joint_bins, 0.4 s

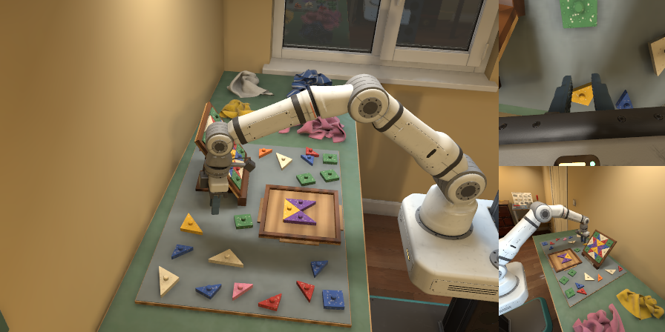R joints -11 45 67 0 62 -7, 733 136 86, 8 2 -100, -32 95 -1, 26. Torso joints 451. Base. Camera 522 1093 925, 10 -81 -58, -99 -13 2

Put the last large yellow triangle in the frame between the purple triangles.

128 168 61 131 151 109 59 128 128 128 128
